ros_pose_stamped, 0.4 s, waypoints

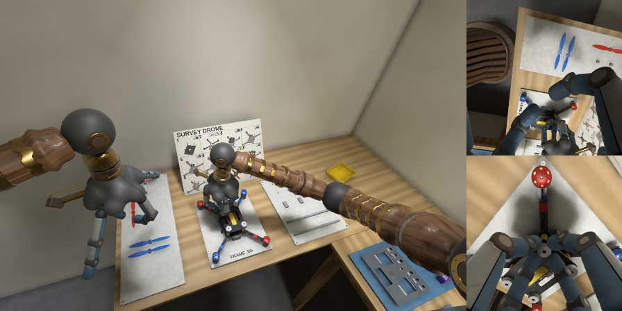R 614 3 86, 0 0 -100, -2 -100 0, 19, tips 0 -19 180, 20 0 179, -1 20 179, -19 0 179. L 495 293 320, 0 0 -100, 54 84 0, 24, tips 0 22 163, 145 0 159, 0 -22 163, -146 0 158. Base. Camera 116 170 852, 68 -28 -68, -33 -94 6
right_pose: {position: {x: 0.6141, y: 0.0033, z: 0.0864}, orientation: {x: -1.000, y: 0.011, z: 0.002, w: 0.000}}
right_gripper: {position: 0.0191}
right_thumb: {thumb_x: 0.0000, thumb_y: -0.0187, thumb_z: 0.1796}
right_index: {index_x: 0.0195, index_y: -0.0002, index_z: 0.1786}
right_middle: {middle_x: -0.0009, middle_y: 0.0200, middle_z: 0.1788}
right_ring: {ring_x: -0.0194, ring_y: -0.0003, ring_z: 0.1791}
left_pose: {position: {x: 0.4948, y: 0.2930, z: 0.3202}, orientation: {x: -0.282, y: -0.959, z: -0.001, w: 0.001}}
left_gripper: {position: 0.0239}
left_thumb: {thumb_x: 0.0000, thumb_y: 0.0218, thumb_z: 0.1630}
left_index: {index_x: 0.1450, index_y: 0.0001, index_z: 0.1585}
left_middle: {middle_x: 0.0000, middle_y: -0.0218, middle_z: 0.1628}
left_ring: {ring_x: -0.1458, ring_y: 0.0000, ring_z: 0.1577}
base: {forward: 0.0000, left: 0.0000, turn_left: 0.000}

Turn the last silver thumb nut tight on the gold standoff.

right_pose: {position: {x: 0.6143, y: 0.0035, z: 0.0867}, orientation: {x: -1.000, y: 0.006, z: 0.002, w: 0.000}}
right_gripper: {position: 0.0297}
right_thumb: {thumb_x: 0.0000, thumb_y: -0.0255, thumb_z: 0.1791}
right_index: {index_x: 0.0241, index_y: -0.0002, index_z: 0.1786}
right_middle: {middle_x: 0.0003, middle_y: 0.0242, middle_z: 0.1789}
right_ring: {ring_x: -0.0244, ring_y: 0.0002, ring_z: 0.1790}
left_pose: {position: {x: 0.4948, y: 0.2932, z: 0.3200}, orientation: {x: -0.282, y: -0.959, z: -0.002, w: 0.001}}
left_thumb: {thumb_x: 0.0000, thumb_y: 0.0226, thumb_z: 0.1631}
left_index: {index_x: 0.1458, index_y: -0.0007, index_z: 0.1575}
left_middle: {middle_x: 0.0000, middle_y: -0.0211, middle_z: 0.1631}
left_ring: {ring_x: -0.1457, ring_y: 0.0000, ring_z: 0.1578}
